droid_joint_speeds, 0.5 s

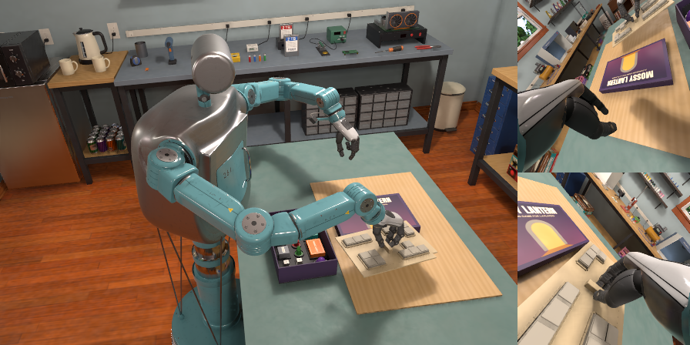R joints 80 19 -70 68 64 -59 7, 638 -62 112, 1 -1 -100, 78 62 0, 6, tips 15 37 124, 21 57 126, 5 58 125. L joints 18 74 -10 125 68 -64 18, 440 337 136, 0 0 -100, -94 35 0, 11, tips 16 -28 125, 15 -65 126, 7 -43 74. Torso joints 308. Base. Camera 675 -987 958, -34 76 -56, 93 37 -6

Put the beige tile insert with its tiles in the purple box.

[-0.10, 0.24, 0.06, 0.44, 0.36, -0.13, -0.62, 1.00, 0.000, 0.000, 0.000, 0.000, 0.000, 0.000, 0.000, 0.000, 0.000, 0.00, 0.00, 0.00, 0.00, 0.00, 0.00, 0.00, 0.89, 0.000, 0.000, 0.000, 0.000, 0.000, 0.000, 0.000, 0.000, 0.000, 0.000, 0.000, 0.000, 0.000]
